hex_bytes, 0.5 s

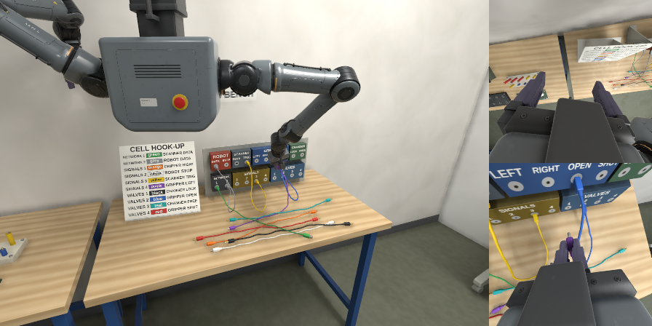R 171 502 1193, 9 82 57, 94 -26 22, 13. L -681 91 1105, 2 99 10, 100 -2 0, 94. Base. Camera 714, 0 38 93, 100 0 0

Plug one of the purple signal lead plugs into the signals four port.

86E61BD6D86C82D750FFF800800800800800800000800800800
